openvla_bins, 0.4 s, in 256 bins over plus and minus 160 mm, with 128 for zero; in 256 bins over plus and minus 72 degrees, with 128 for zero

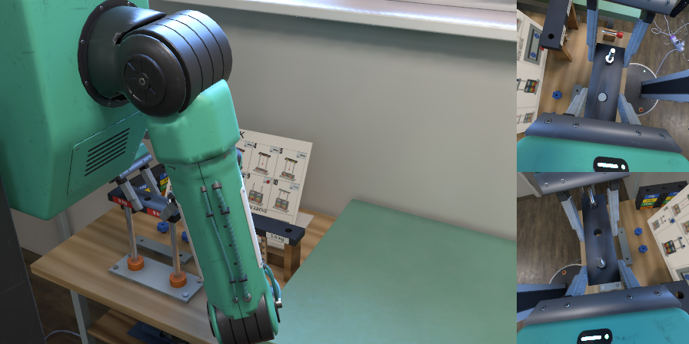R -194 84 1264, -55 52 65, 49 -43 76, 56. L -263 63 1297, 43 88 21, -50 42 -76, 56. Base. Camera 920, -1 -87 -48

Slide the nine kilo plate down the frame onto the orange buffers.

128 128 128 128 128 128 106 128 134 131 128 128 128 162 128 128 128
